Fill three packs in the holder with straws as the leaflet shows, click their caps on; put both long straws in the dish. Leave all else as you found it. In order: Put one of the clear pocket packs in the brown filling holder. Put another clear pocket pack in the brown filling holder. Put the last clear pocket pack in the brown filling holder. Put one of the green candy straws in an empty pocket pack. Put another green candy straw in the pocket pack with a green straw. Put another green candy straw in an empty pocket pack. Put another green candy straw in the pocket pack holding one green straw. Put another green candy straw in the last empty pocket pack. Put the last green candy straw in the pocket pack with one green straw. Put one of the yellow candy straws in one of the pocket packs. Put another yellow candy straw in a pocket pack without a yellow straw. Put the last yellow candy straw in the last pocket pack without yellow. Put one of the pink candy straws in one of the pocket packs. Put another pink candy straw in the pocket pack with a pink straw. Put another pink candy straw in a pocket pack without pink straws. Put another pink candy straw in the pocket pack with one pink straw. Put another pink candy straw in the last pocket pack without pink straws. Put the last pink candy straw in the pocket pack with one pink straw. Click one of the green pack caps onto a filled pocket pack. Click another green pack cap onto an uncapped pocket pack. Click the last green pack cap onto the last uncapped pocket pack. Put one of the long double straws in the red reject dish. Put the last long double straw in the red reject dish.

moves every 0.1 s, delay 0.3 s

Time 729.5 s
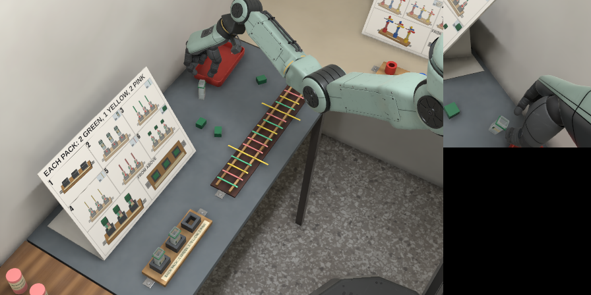C551 R488838595500600499401501517015t520532649i521581649m508552590r487548579e566782524

R500500500
R499502497
R498506492
R498512490
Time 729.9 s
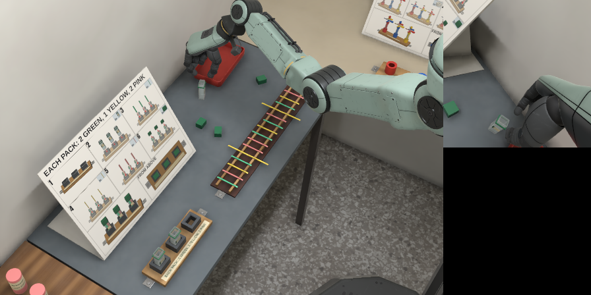C551 R488838595500600500402500517015t520532649i521581649m508552590r487548579e566782524

R498518492
R500520496
R501518500
R500511501
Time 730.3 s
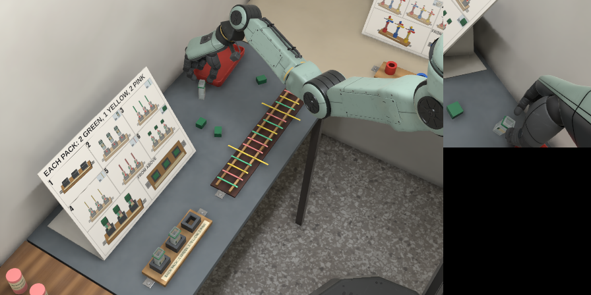C551 R487842592500600500402500517015t520532649i521581649m508552590r487548579e567785521

R500504500
R500501499
hold
Rt500503500i500499500
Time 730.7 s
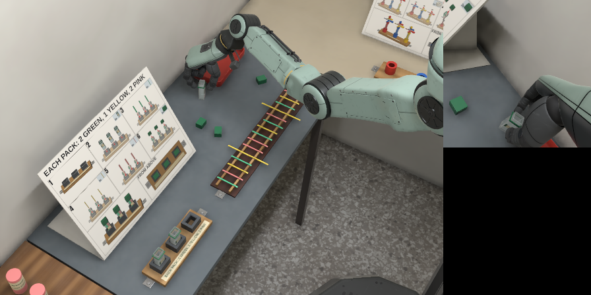C551 R487848592500600500402500517015t520532649i521581649m508552590r487548579e567785521

Rt500505500i500498501
Ri500498501
Rt500504500i500496500
Rt499504500i500494500
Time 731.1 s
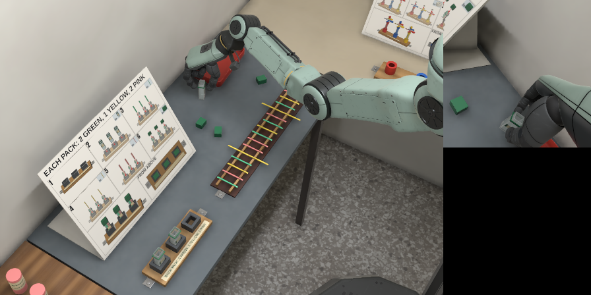C551 R487849592500600500402500517014t520533649i521580650m508552590r487548579e567785521

Ri500494500
Rt500504500i501495500
Rt500504500i501494500
Rt500501499i500497499
